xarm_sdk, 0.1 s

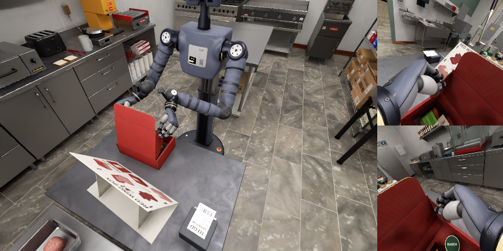R 640 -174 216, 77 34 -54, 44 -89 7, 0, tips 18 41 124, 24 56 127, 4 52 125, -12 47 121, -27 49 109. L 621 71 216, 82 -21 -54, -29 -95 -6, 0, tips 18 -40 124, 23 -55 127, 3 -51 126, -12 -46 121, -27 -48 109. Base. Camera 1053 475 845, -62 -35 -70, -50 87 0
right.set_servo_cartesian([639.6, -173.9, 216.0, 172.7, -57.1, 32.5])
right.set_gripper_position(0)
right.move_thumb(17.8, 41.1, 123.7)
right.move_index(24.1, 56.4, 127.0)
right.move_middle(4.4, 52.2, 125.1)
right.move_ring(-11.9, 47.2, 120.7)
right.move_little(-27.0, 49.0, 108.6)
left.set_servo_cartesian([621.3, 71.0, 215.6, -173.4, -57.2, -22.6])
left.set_gripper_position(0)
left.move_thumb(17.9, -40.3, 123.7)
left.move_index(22.9, -55.3, 127.0)
left.move_middle(3.5, -51.0, 125.6)
left.move_ring(-12.3, -46.4, 120.8)
left.move_little(-27.4, -48.0, 108.9)
base.move(0.0, 0.0, 0.0)

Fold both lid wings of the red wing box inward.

right.set_servo_cartesian([612.7, -166.5, 190.8, 167.1, -57.1, 39.2])
right.set_gripper_position(4)
right.move_thumb(18.4, 66.3, 111.4)
right.move_index(19.2, 34.7, 117.7)
right.move_middle(4.6, 43.8, 120.5)
right.move_ring(-12.4, 46.7, 120.2)
right.move_little(-27.0, 48.8, 108.5)
left.set_servo_cartesian([595.3, 59.7, 190.5, -167.1, -57.2, -29.9])
left.move_thumb(17.0, -65.5, 111.8)
left.move_index(19.5, -33.6, 118.3)
left.move_middle(4.3, -43.9, 122.0)
left.move_ring(-12.2, -44.6, 119.7)
left.move_little(-27.2, -47.9, 108.8)
